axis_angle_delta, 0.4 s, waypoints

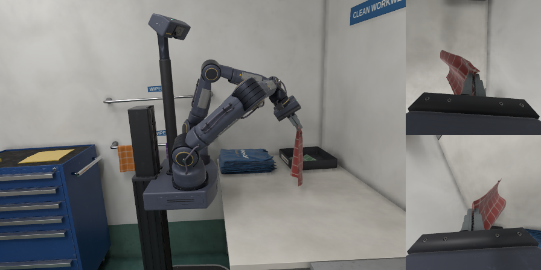R 560 -12 1157, 55 -1 -84, -81 24 -53, 3. L 585 115 1158, 52 -16 -84, 83 -14 54, 4. Base. Camera 199 -1237 1420, -6 97 -22, 100 5 -7

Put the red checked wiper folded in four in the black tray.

right position: 5.7 11.4 2.2; rotation: -0.03 -0.96 -0.26 6.2; gripper: 0.2
left position: 6.1 11.3 2.2; rotation: -0.02 -0.99 -0.14 6.1; gripper: 0.2
base: 0.0 0.0 0.0
